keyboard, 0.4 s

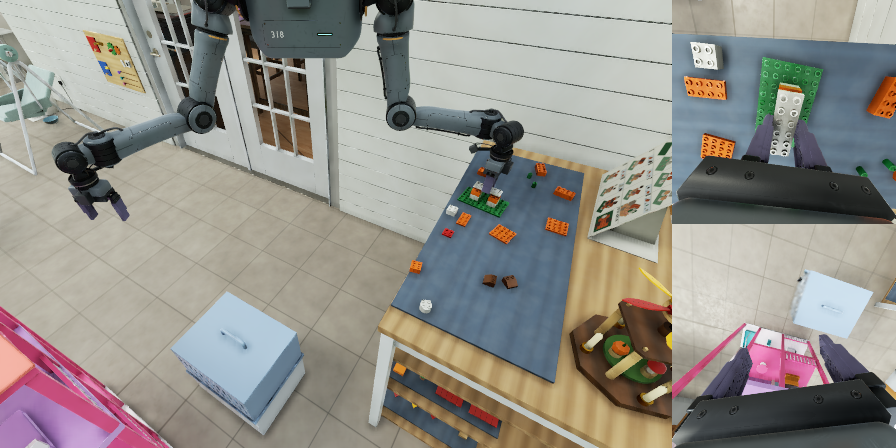R -725 691 769, 0 100 0, 100 0 -8, 94. L 529 755 956, 0 100 0, 64 0 77, 31. Base. Camera 1698, -2 70 72, 100 2 0

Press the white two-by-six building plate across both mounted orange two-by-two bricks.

L> f7 x31
